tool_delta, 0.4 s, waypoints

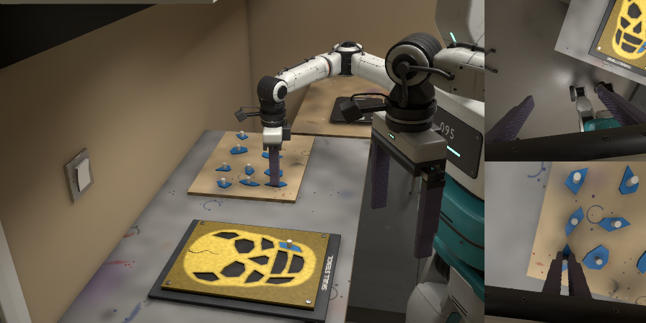R 47 747 1327, 0 100 0, 11 0 99, 11. L 214 490 713, 0 100 0, -24 0 97, 128. Base. Camera 779, -3 46 89, 100 6 0

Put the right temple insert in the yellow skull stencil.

R500500482500500500489 B500500500
